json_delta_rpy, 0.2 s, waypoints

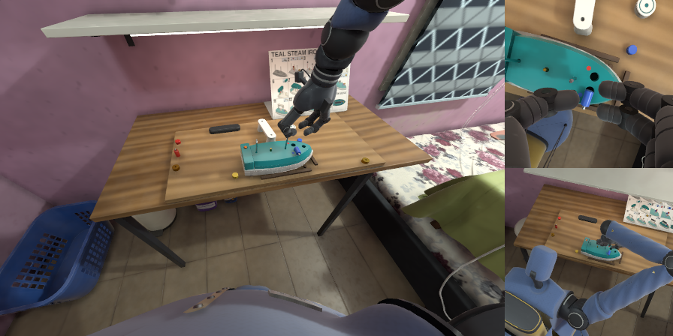R 580 -125 157, 21 10 -97, 46 -89 1, 21, tips 0 -23 159, 15 20 160, -15 21 160. Base. Head 3 48. Camera 132 -1 479, 67 3 -74, 5 -100 0

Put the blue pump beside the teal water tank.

{"arm": {"position": {"x": -2.7, "y": -1.8, "z": 1.0}, "rotation": {"roll": 3.8, "pitch": 3.7, "yaw": -23.3}, "grip": 0.16, "thumb": {"thumb_x": 0.0, "thumb_y": -1.3, "thumb_z": 0.2}, "index": {"index_x": 0.0, "index_y": 2.7, "index_z": 0.4}, "middle": {"middle_x": 0.0, "middle_y": 1.3, "middle_z": 0.1}}, "base": {"forward": 0.0, "left": 0.1, "turn_left": 0.0}}
